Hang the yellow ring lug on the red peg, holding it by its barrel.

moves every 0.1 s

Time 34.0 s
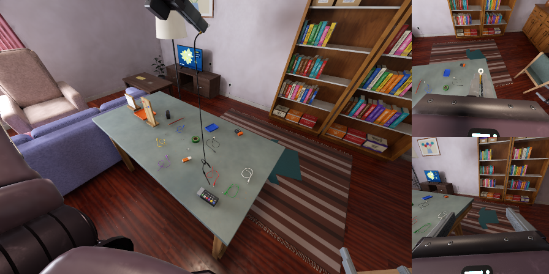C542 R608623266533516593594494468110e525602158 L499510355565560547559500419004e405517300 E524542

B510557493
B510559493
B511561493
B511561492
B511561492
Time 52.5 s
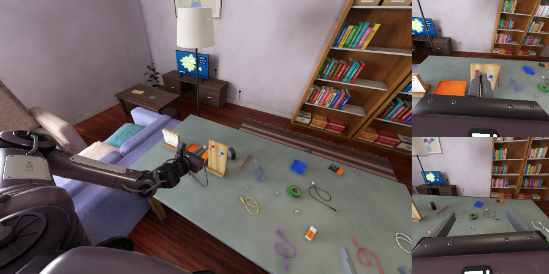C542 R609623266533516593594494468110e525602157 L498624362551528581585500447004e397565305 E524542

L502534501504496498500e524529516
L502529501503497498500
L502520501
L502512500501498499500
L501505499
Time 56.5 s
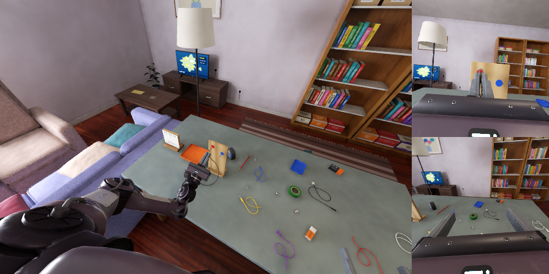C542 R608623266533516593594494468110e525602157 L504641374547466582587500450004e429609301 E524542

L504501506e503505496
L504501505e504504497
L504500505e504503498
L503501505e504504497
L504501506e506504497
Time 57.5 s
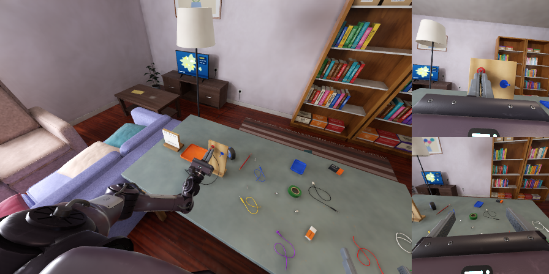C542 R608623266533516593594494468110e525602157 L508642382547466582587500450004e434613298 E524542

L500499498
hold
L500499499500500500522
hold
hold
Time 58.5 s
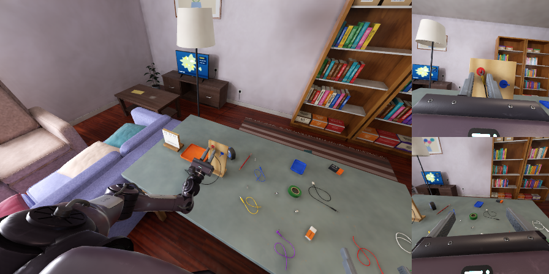C542 R608623266533516593594494468110e525602157 L508642381547466582587500450026e433613298 E524542

L494499490500500500540
L490498481500500500540e483502489
L486497474501500500540e476503481
L482495469501500500540e472502479
L481493468500500500540e472499480
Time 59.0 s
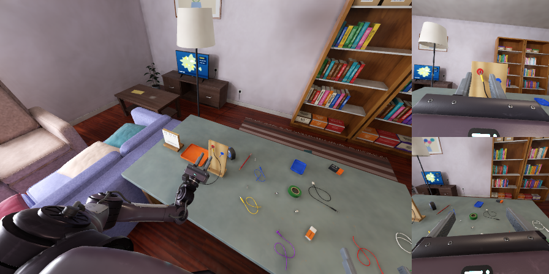C542 R608623266533516593594494468110e525602157 L501641369547466582587500450044e423614291 E524542

L484493472500500500540e476498481
L488494478501501500540e482499484
L492495485501501500540e488499489
L495496490500500500530e493500492
hold
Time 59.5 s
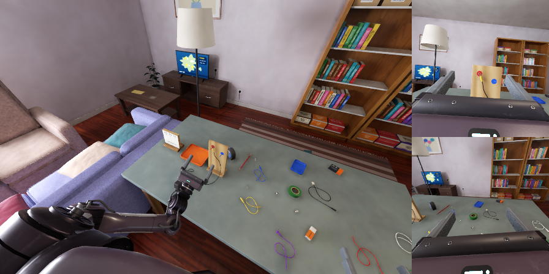C542 R609623266533516593594494468110e525602158 L496639360547466581587500450110e414613284 E524542

L499499498
hold
hold
hold
hold
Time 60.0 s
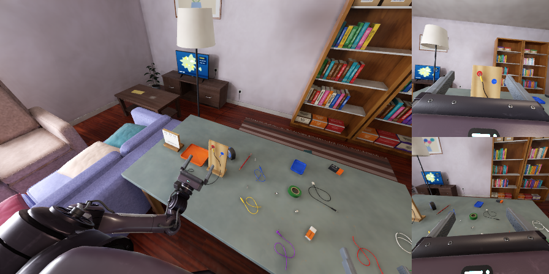C542 R608623266533516593594494468110e525602158 L496639360547466581587500450110e413613284 E524542

hold
hold
hold
hold
hold
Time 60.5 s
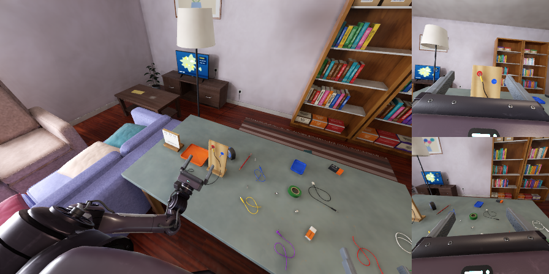C542 R608623266533516593594494468110e525602158 L496639360547466581587500450110e413613284 E524542

hold
hold
hold
hold
hold
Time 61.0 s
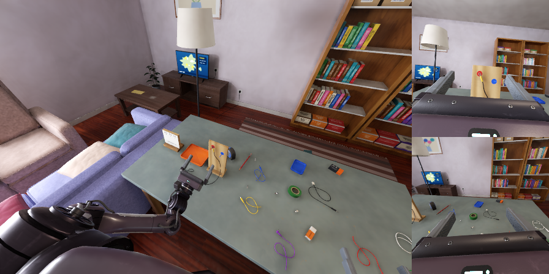C542 R608623266533516593594494468110e525602158 L496639360547466581587500450110e413613284 E524542

hold
hold
hold
hold
hold
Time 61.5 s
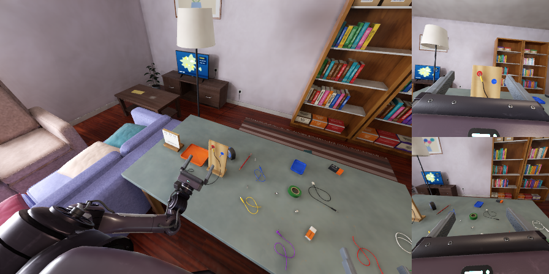C542 R608623266533516593594494468110e525602158 L496639360547466581587500450110e413613284 E524542

done
